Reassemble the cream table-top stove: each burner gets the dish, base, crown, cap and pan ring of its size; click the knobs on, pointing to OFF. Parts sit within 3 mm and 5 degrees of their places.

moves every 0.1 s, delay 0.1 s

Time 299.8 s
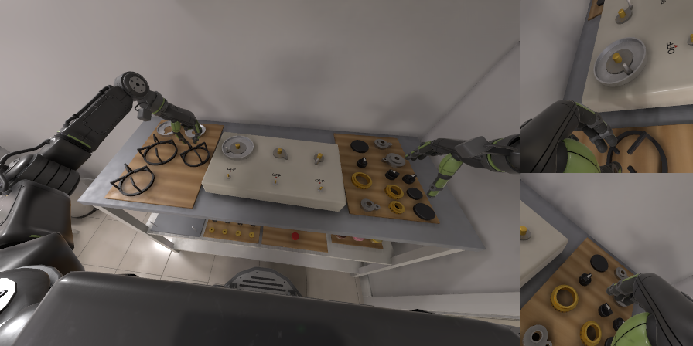C553 R604588317500600500509500600096t515488623i521606624m504606625r487607622l472604602e635540223 L435610370491599495408490461017t515469624i524437625m506437625r490460566l479460559e393570296

hold
hold
B499506495
B497515487
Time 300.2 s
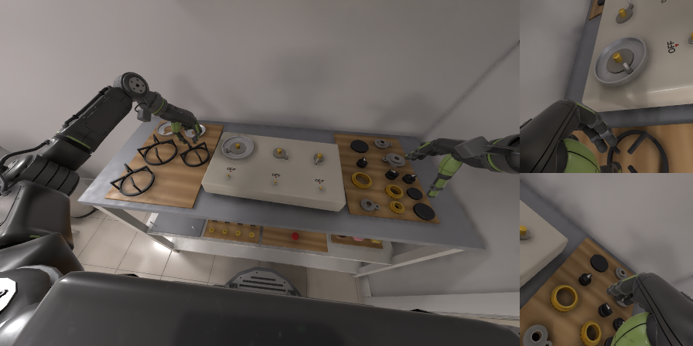C553 R604588317500600500509500600096t515488623i521606624m504606625r487607622l472604602e634540223 L435610370491600495408490461017t515469624i524437625m506437625r490460566l479460559e392570296

B495526477
B494536469
B492546461
B491553455
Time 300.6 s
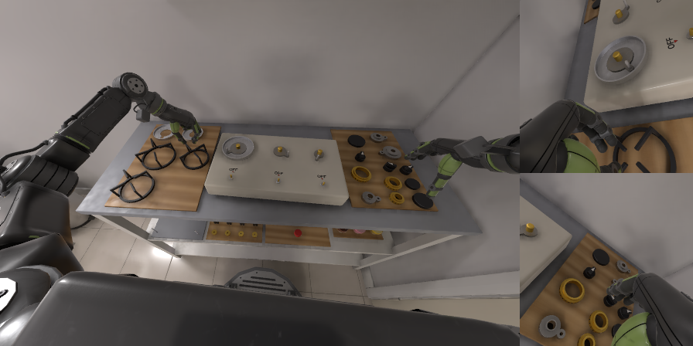C553 R603588317500600500509500600096t515488623i521606624m504606625r487607622l472604602e636540226 L433610370491600496408490461017t515469624i524437625m506437625r490460566l479460559e392570294

B491558450
B491560447
L501499500 B491562446
B491562446
